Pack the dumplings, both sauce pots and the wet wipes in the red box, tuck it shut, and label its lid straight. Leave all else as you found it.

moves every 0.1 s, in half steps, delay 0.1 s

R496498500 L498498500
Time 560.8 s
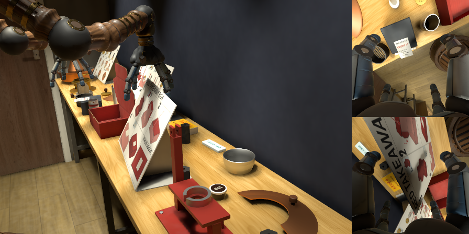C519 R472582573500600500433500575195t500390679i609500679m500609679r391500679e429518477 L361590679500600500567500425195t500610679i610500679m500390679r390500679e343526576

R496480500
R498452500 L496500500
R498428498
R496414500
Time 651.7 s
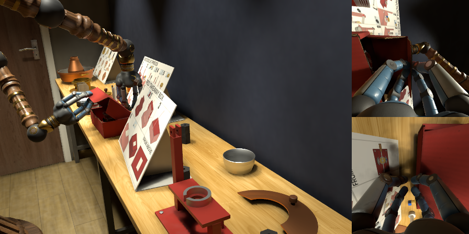C519 R440618638499600500405499532022t500477679i519497677m496519677r477500679e388502560 L397597620580455540440437549003t500512678i512500677m501489678r490501678e285554639

Ri507505503m506507502 L509510505503498494500i475508483m492526482r531493477
R489512493i508505503m507507503 Lt500479486
Ri509506503m507508503
Rm508508503
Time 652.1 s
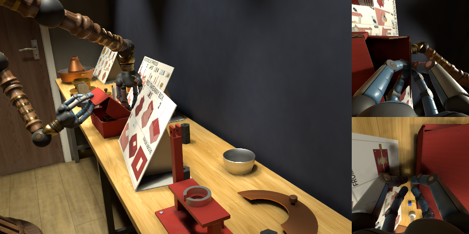C519 R440618638499600499405499532023t500477679i519498677m497520677r477500679e388502560 L398599621577449538436439547003t500512677i512500677m501489677r490501678e290555631

Ri510507503m509509503
Ri510507504m509509504 L504498504
Ri510507504m509509504 L511498507
Ri510507504m508509504 L517498508
Rm508509503 L517498510
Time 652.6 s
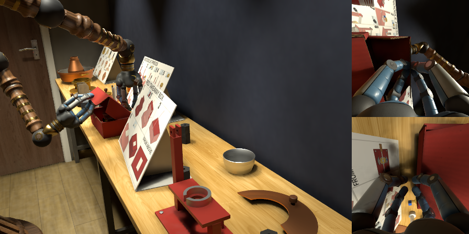C519 R441618638499600500405499532024t500477679i521499678m499521678r477500679e388502560 L399599621577449538436439547003t500512677i512500677m501489677r490501678e291554631

L515498509
Ri510506503m508509503 Li475509483m491525482
hold
Rm508510503
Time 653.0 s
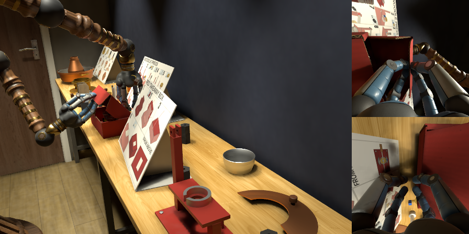C519 R441618638499600500405499532025t500477679i522500679m500522679r477500679e388502560 L401599622577448538436439547003t500511677i512500677m501489678r490501678e293554630

hold
Ri510507504 L504500504t500488492i486504491m496515491r518496488
L505500506498500504500t500499499i499501499m499501499r502500499
L507500505497500508500t500501500i501500500m500499500r499500500
L506502503493498513500t500501500i501500500m500499500r499499500e476506526
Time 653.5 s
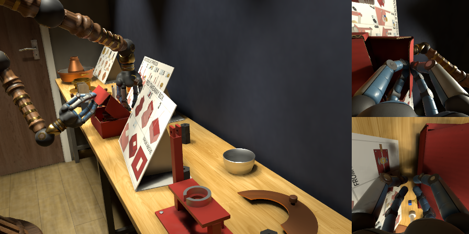C519 R441618638499600500405499532026t500477679i524501680m501522679r477500679e388502560 L401599622577449538436439547004t500512678i513500678m501488678r489502678e293554630

Rm506509503 L506502503492498517500t500501499i501501499m499498499r498499499
Ri507504502 L504502504488500521500t500502499i502501499m499498499r498499499e471498549
Rm505509503 L502504502486500525500t500508500i508501500m499491500r490497500
Ri506504501 L500504502487500529500t500516501i516501500m498483500r482495500
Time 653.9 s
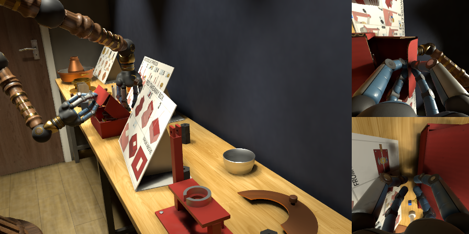C519 R441618638499600499405499532026t500477679i524501680m501523679r477500679e388502560 L403601623582460541443436551010t500515677i516500678m501485678r486504678e286555638

L498504500485500532500t500519500i522501500m499478500r475494500
Ri505503502m503508503 L496506498485500532500t500524500i519500501m499481501r472493500
Ri505503502 L496508496485502532500t500513500i511500501m500489501r477493499
Ri504502502m502508503 L496506496483502534500t500506501i504500501r485494500
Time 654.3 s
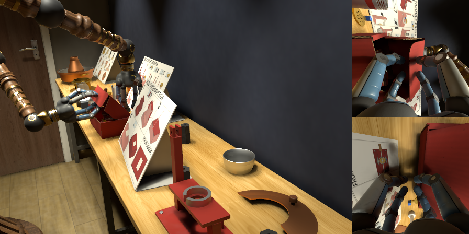C519 R440618638499600499405499532027t500477679i525502679m503524679r477500679e388502560 L402603623588483545457430558053t500537678i536500678m500465678r462502677e278554648

Ri504502501m502507502 L495506494483500536500t500502501i499500500m500501500r490497500
Rm501507502 L496506496481500536500t500495498i491500497m500509497r507502499
Ri503501501 L496504496481502534500t500493498i490500497m500510497r513503499
Rm501507502 L496502498481502534500t500492498i492500497m500508497r514502499
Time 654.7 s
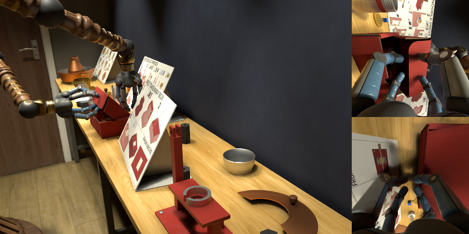C519 R440618638499600500405499532027t500477679i524502679m502524679r477500679e388502560 L401605622588510546474429566062t500545678i537500678m500463678r448498677e273552656

Rm500507503 L498500500481502536500i495500498m500505498r511500499
Ri503501501 L498498498481502536500t500495499i495500498m500504498r510500499
L496496496481500534500t500495499i495500498m500504498r508500498
L493494493483500534500t500495499m500504498r507500498e497496508
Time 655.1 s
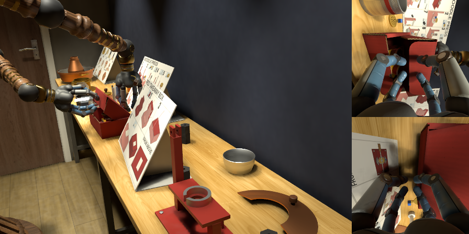C519 R440618638499600500405499531027t500477679i524501679m501523679r477500679e388502560 L400606622583537542491434575045t500537676i528500675m500472675r462500676e270549662

Ri503501501m501506502 L489486491483502534500t500506504i513500505m500487505r495500504e499496508
Ri502501501 L483476488483502532500t500509504
L479460486485502530500t500510505
Rm501505502 L479442486485502528500t500507503r496500502
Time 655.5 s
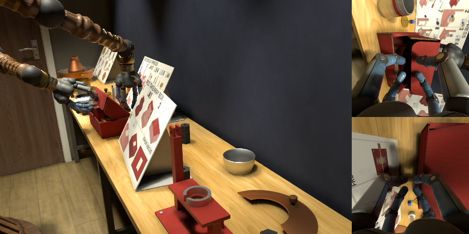C519 R440618638499600500405499532027t500477679i524500679m500524679r477500679e388502560 L397604621571560537505443582052t500537678i535500678m500465678r463500677e270549663

L486430481486502525500t500505502
L497422470490502519500t500501500r498500501
Ri502501501 L507426471495502511500t500497499e534506477
L517442484499502506500r500500499
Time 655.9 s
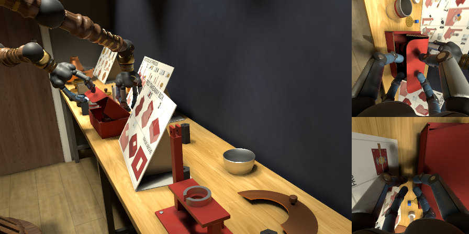C519 R440618638499600500405499532027t500477679i524500679m500523679r477500679e388502559 L394593618560574531514452587063t500544681i539500679m500460679r460500679e275548664

Ri501501501 L516464496498500502500r501500499
Rm502504502 L508482499t500499499
hold
Rm501501500
